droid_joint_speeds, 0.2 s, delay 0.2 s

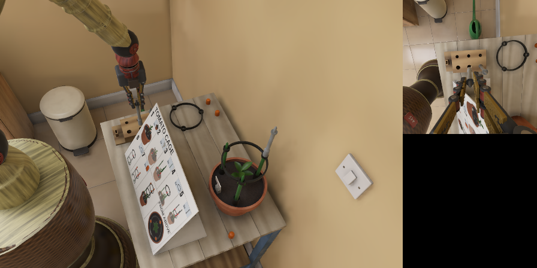R joints -8 11 36 103 0 29 123, 510 71 907, 1 0 -100, 90 -43 1, 16. Torso joints 250. Base. Camera 104 -633 1838, 42 39 -82, 72 -70 4

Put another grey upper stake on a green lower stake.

[0.18, -0.37, -0.20, 0.15, 0.00, 0.43, -0.18, 1.00, 0.000, 0.000, 0.000, 0.00]
